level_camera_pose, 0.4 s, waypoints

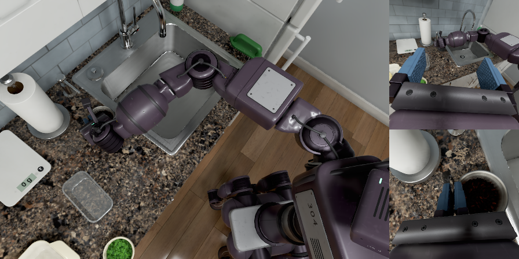R -248 837 337, -53 64 55, 72 0 70, 6. L 89 464 -145, -42 7 90, 91 -1 42, 94. Camera 1802, 13 92 36, 99 -14 0
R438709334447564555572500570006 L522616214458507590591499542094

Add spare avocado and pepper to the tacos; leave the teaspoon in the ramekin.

R438694328446564555572500570000
